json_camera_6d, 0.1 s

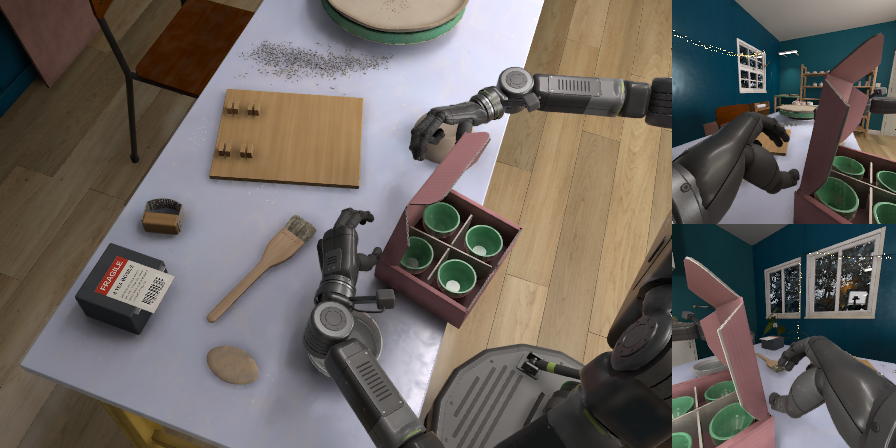R 184 -123 1279, -43 90 7, -83 -37 -42, 43, tips 15 18 124, 24 76 125, 6 76 126, -10 40 66, -21 39 60. L 61 21 1177, 50 -20 84, 34 94 2, 44, tips 15 -17 124, 23 -76 125, 6 -77 126, -10 -40 66, -21 -39 60. Base. Camera 1114, 4 -55 -83
{"right": {"position": [0.184, -0.123, 1.279], "rotation": [0.351, 0.243, -0.904, -0.830, -0.365, -0.421], "gripper": 0.043, "thumb": [0.015, 0.018, 0.124], "index": [0.024, 0.076, 0.125], "middle": [0.006, 0.076, 0.126], "ring": [-0.010, 0.040, 0.066], "little": [-0.021, 0.039, 0.060]}, "left": {"position": [0.061, 0.021, 1.177], "rotation": [0.795, -0.279, -0.538, 0.343, 0.939, 0.019], "gripper": 0.044, "thumb": [0.015, -0.017, 0.124], "index": [0.023, -0.076, 0.125], "middle": [0.006, -0.077, 0.126], "ring": [-0.010, -0.040, 0.066], "little": [-0.021, -0.039, 0.060]}, "base": [0.000, 0.000, 0.000]}

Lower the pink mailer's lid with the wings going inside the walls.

{"right": {"position": [0.191, -0.130, 1.282], "rotation": [0.300, 0.239, -0.924, -0.877, -0.311, -0.366], "gripper": 0.043, "thumb": [0.015, 0.018, 0.124], "index": [0.024, 0.075, 0.125], "middle": [0.006, 0.075, 0.126], "ring": [-0.010, 0.041, 0.066], "little": [-0.021, 0.039, 0.059]}, "left": {"position": [0.055, 0.027, 1.172], "rotation": [0.786, -0.346, -0.512, 0.360, 0.930, -0.075], "gripper": 0.044, "thumb": [0.015, -0.018, 0.124], "index": [0.023, -0.076, 0.125], "middle": [0.006, -0.076, 0.126], "ring": [-0.010, -0.040, 0.066], "little": [-0.021, -0.039, 0.059]}, "base": [0.000, 0.000, 0.000]}
